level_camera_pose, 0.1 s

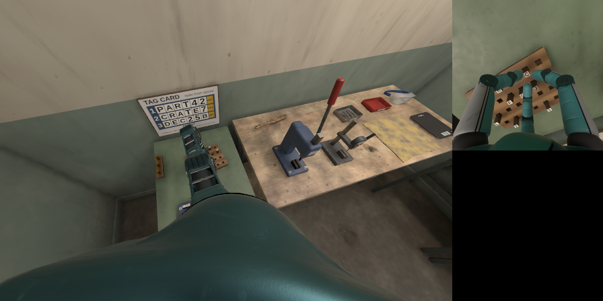R -147 786 388, -12 98 -13, -84 -2 54, 21, tips 0 -18 152, 16 9 152, -17 10 153. Base. Camera 858, 0 84 54, 100 0 0
R463697347488598487416498554021t500500500i500500500m500500500 B500500500

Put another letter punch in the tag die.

R464697347488598487416498554021
